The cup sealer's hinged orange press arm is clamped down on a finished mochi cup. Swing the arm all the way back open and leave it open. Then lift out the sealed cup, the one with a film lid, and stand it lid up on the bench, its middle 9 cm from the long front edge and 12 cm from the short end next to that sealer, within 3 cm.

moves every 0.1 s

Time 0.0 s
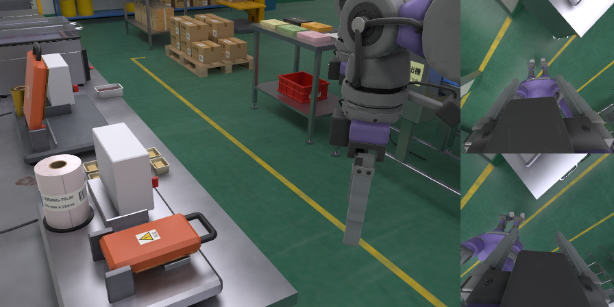C528 R562592442500600500528500596080e621580384 L545585360500600500528500596080e594581304

hold
R497504502499501502500
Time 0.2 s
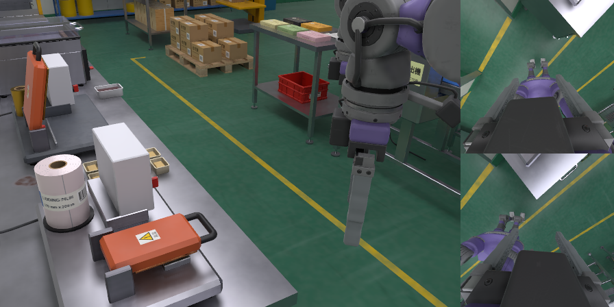C528 R562592442500600500528500596080e621580384 L545585360500600500528500596080e594581304

R492511504496503504494
R486519508493506506500
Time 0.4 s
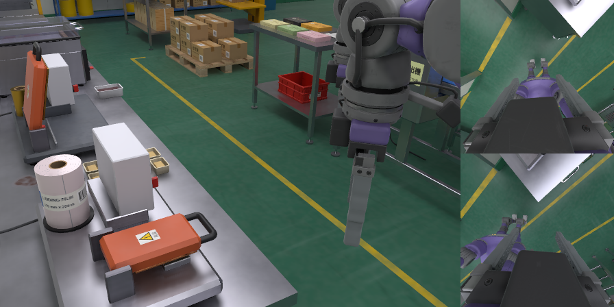C528 R560594443497600498530503595080e622580384 L545585360500600500528500596080e594581304

R480526512491508509491
R477530514490510511500
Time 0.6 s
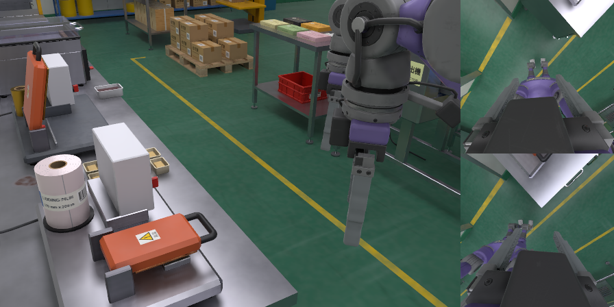C528 R555601446488599490537514592071e622580384 L545585360500600500528500596080e594581304

R476531514489510512496
R476532513489510512500
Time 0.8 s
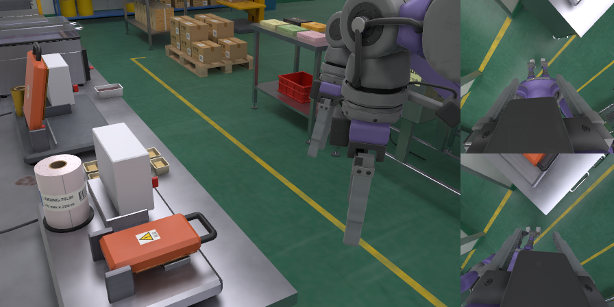C528 R551606448481597484541522589067e622580384 L545585360500600500528500596080e594581304

R476532514489510512496
R475531515489510511500
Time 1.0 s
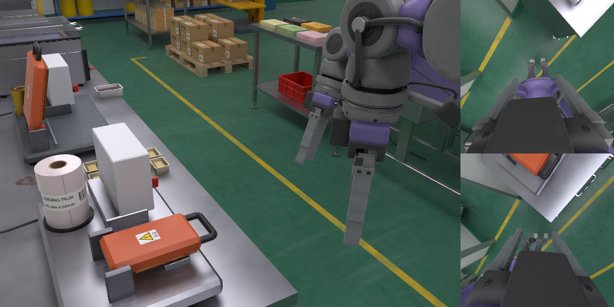C528 R544615452469592477545536581063e622580385 L545585360500600500528500596080e594581304

R475530515489510511496
R475531515489510512500
